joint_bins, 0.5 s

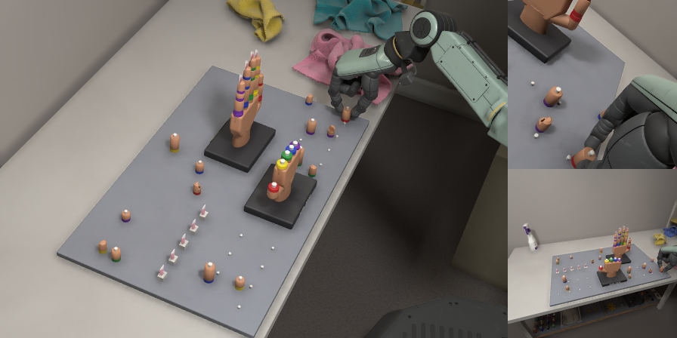R joints 53 -5 103 23 -69 -40, 409 -287 44, -1 0 -100, 96 -26 -1, 3, tips 19 41 148, 21 74 150, 8 53 87, -14 49 78. Torso joints 660. Base. Camera 523 1120 1154, 3 -73 -69, -98 -14 10

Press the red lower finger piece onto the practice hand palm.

122 125 143 123 118 139 1 128 132 127 129 124 127 128 128 123 128 128 124 128 128 128 128
